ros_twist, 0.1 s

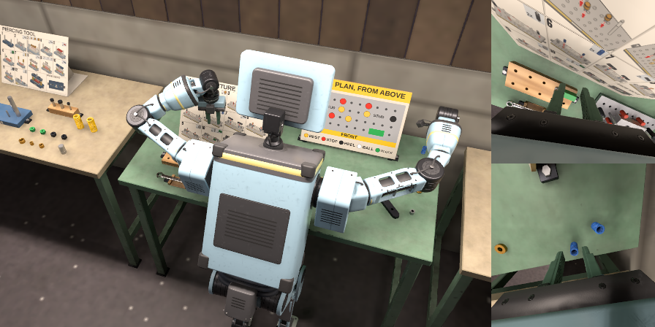R 570 -570 62, 0 0 -100, 100 1 0, 34. L 380 339 169, 0 0 -100, 23 -97 0, 30. Base. Camera -947 -322 1468, 64 25 -73, 33 -94 -4

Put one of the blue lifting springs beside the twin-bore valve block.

right_twist: {linear: {x: 0.001, y: -0.004, z: -0.039}, angular: {x: 0.00, y: 0.00, z: 0.00}}
right_gripper: {position: 0.034}
left_twist: {linear: {x: 0.000, y: 0.000, z: 0.000}, angular: {x: 0.00, y: 0.00, z: 0.00}}
left_gripper: {position: 0.030}
cmd_vel: {linear: {x: 0.000, y: 0.000}, angular: {z: 0.00}}
